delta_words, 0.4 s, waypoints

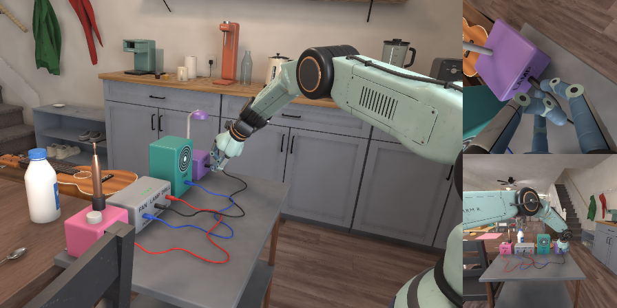R -36 423 1067, -48 82 31, 82 55 -17, 16, tips 0 28 102, 8 5 145, -9 6 145. Base. Camera 471, 2 34 94, 100 -6 0

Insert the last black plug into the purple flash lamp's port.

R left 17 up 3 away 3 tipaway 0 open 3t500500500i480490486m520489486 B500500500
